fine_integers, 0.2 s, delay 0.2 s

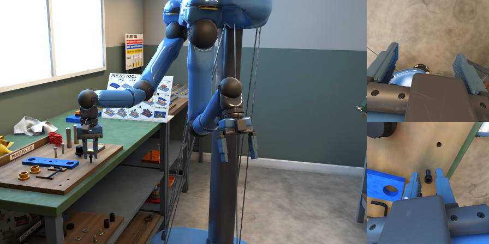R 512 169 901, 0 0 -100, -100 -5 0, 27. L 50 554 998, -4 39 -92, 100 9 0, 94. Base. Camera 487 1535 1376, -24 -94 -24, -97 24 2
51183,16872,90083,22744,-21629,49,2688,4959,55389,99778,-19028,-20721,-3895,9400,0,0,0

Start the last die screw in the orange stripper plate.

51201,16877,90096,22755,-21644,48,0,4963,55397,99771,-19025,-20719,-3900,9400,10,7,2
